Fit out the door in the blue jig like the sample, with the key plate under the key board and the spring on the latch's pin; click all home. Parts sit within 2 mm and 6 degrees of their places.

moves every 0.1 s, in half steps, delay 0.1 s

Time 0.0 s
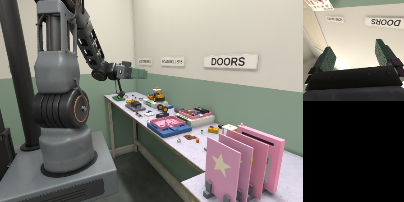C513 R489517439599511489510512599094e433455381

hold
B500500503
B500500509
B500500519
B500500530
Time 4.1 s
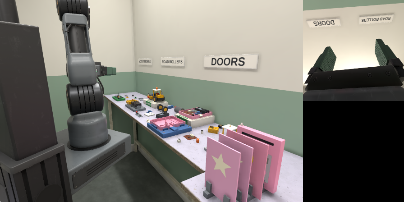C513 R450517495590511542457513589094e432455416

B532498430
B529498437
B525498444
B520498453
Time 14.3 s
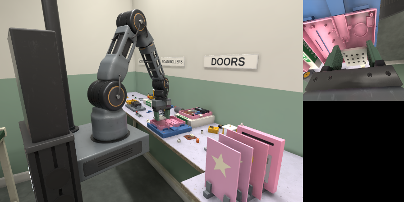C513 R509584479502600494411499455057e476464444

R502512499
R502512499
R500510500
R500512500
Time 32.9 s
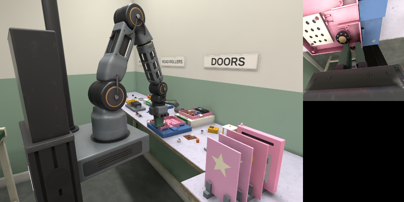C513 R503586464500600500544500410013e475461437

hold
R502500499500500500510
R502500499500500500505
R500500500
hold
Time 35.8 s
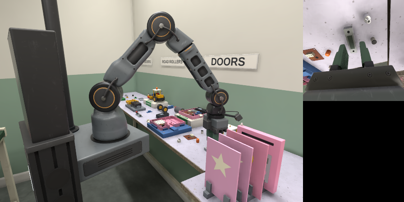C513 R559589418500600500526500403030e504474416

hold
R500504503
R500510506
R501518507
R501522507
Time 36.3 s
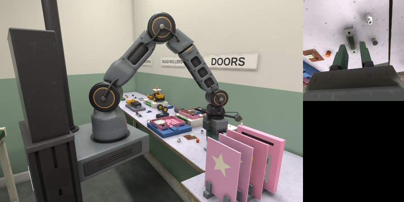C513 R559590419500600500526500403030e504474417

R501522504
R500520503
R500514500
R500508500
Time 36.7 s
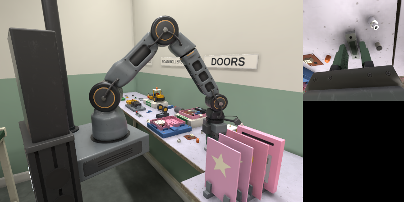C513 R559595420500600500526500403030e507477417

R500504500
hold
hold
R500500500500500500480
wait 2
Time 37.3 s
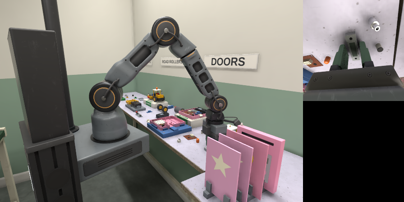C513 R559595420500600500526500403029e507478417

hold
hold
hold
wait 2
R500484500
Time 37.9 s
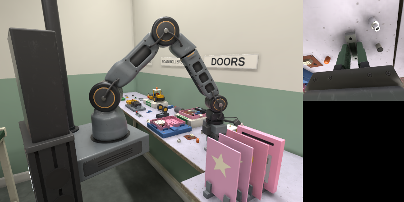C513 R559595420500600500526500403019e507478417

R500466500
R499446498
R498436501
R492432512501492502500
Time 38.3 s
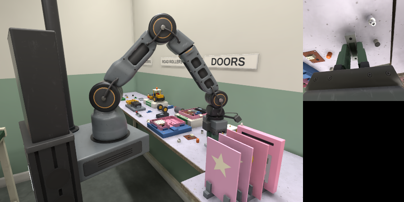C513 R559587419500600500526500403019e502472417

R482438528501480502500
R466458555500460500500
R452480580500440500500
R444496600500426500500
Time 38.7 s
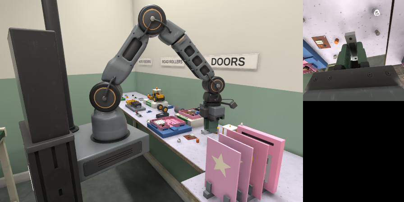C513 R554576428500600500545500411019e493466421

R437500608500420500500
R434500614500418500500
R432500615501416502500
R432502615501414502500
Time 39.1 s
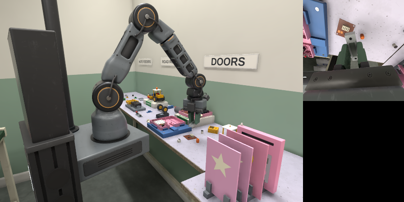C513 R541576450501600500587499450019e486464430

R434502614501416502500
R434500611500418500500
R438500606500422500500
R447504592501432502500
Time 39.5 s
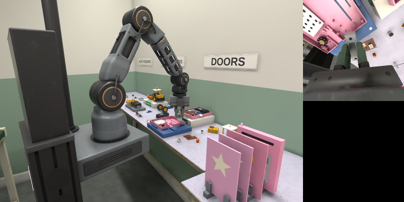C513 R527576473500600500600500508019e481464439

R457510576501446502500
R472520550501464502500
R483528530500478500500
R493528514
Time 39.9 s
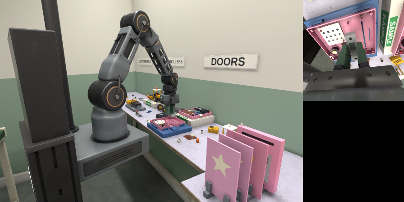C513 R519579487500600500591500542019e480466446

R500520506
R500510500
hold
hold
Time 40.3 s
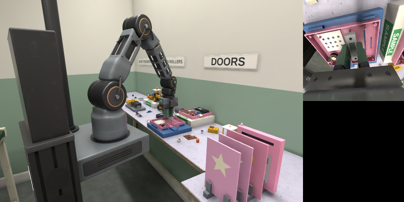C513 R519582488500600500590500544019e481468447

hold
R500502500
R498506501501498502500
R496510501
R497512500
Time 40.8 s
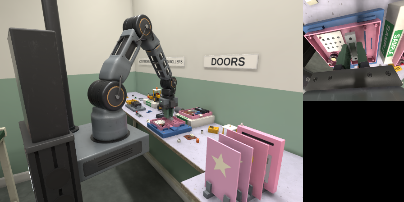C513 R518584488499600500590500544019e482468448

R498512501
R500512500
R500510500
R500510500
